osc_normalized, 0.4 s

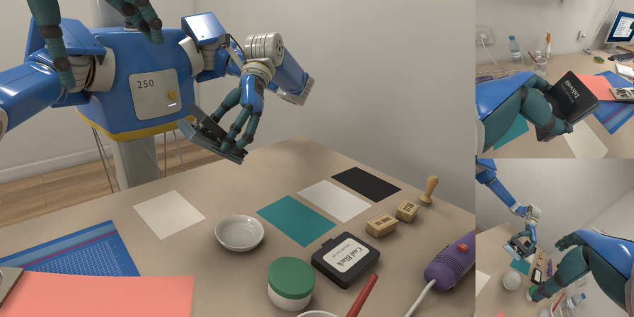R 553 -280 1107, 15 37 -92, 20 90 40, 96, tips 16 -12 123, 21 106 124, 4 106 125. L 523 -88 938, -26 -66 -71, -95 29 9, 75, tips 15 -2 124, 20 -95 127, 4 -90 126. Camera 943 -427 1170, -65 60 -47, 68 74 1

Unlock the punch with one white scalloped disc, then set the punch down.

[-0.001, -0.048, -0.001, 0.000, 0.000, 0.000, -1.00, 0.000, 0.000, 0.000, 0.000, 0.000, 0.000, 0.000, 0.000, 0.000, -0.173, 0.176, -0.301, 0.409, -0.117, 0.110, -0.24, 0.000, 0.000, 0.000, 0.000, 0.000, 0.000, 0.000, 0.000, 0.000]
